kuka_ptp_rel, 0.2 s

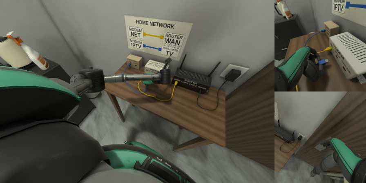R joints 102 62 -40 90 75 -113 19, 458 -382 517, 0 0 -100, 100 0 0, 96, tips 15 -12 123, 21 106 124, 4 106 125, -13 107 122, -28 104 102. L joints 59 31 -75 93 19 -107 154, 544 190 38, 45 0 -89, 2 -100 1, 5, tips 18 -32 107, 19 -59 109, 6 -45 63, -10 -43 56, -22 -42 51. Torso joints 275. Base. Head 29 48. Camera 108 38 521, 51 32 -80, 48 -88 -4

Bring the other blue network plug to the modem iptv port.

L: PTP_REL {A1 -0.10, A2 -0.39, A3 -0.02, A4 -2.28, A5 -0.47, A6 1.65, A7 -0.37}
L: GRIP(0.0)
